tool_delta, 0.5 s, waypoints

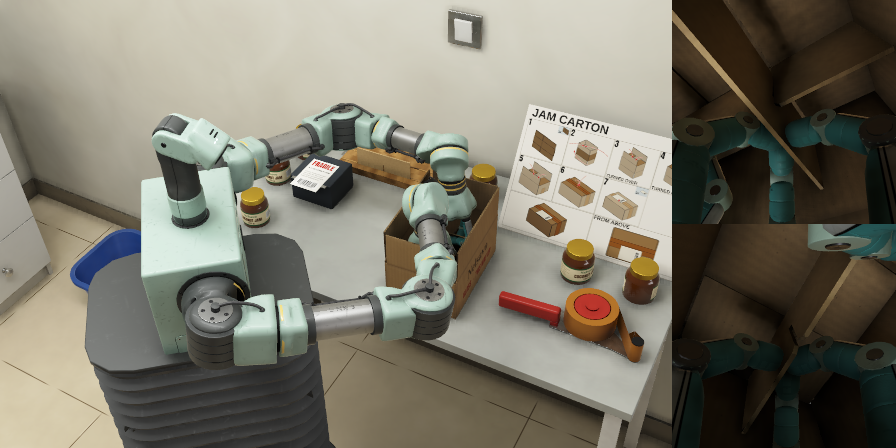R 120 1327 1346, 8 99 15, 88 0 -48, 0, tips 0 -9 132, 5 6 131, -5 6 131. L 183 1307 1421, 9 99 -9, 48 3 87, 0, tips 0 10 132, 5 -5 132, -5 -5 131. Base. Camera 1380, -5 65 75, 100 7 0

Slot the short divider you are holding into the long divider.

R500500500500500500514t500519484i479486477m520485477 L501501506500500500503t500502500i502499500m498499500 B500500500
